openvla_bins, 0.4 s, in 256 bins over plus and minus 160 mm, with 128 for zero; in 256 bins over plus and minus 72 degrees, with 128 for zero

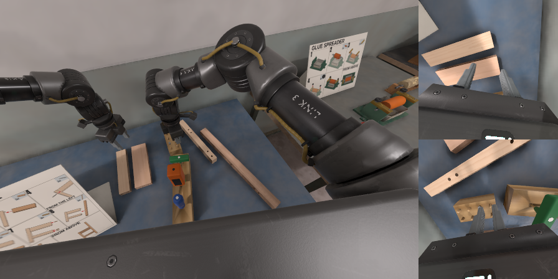R -143 -2 663, 0 56 83, 42 75 -50, 18. L -384 10 660, 0 56 83, 13 -82 56, 53. Base. Camera 660, 0 -56 -83

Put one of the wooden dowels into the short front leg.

125 134 131 128 124 121 41 128 128 128 128 128 128 124 128 128 128
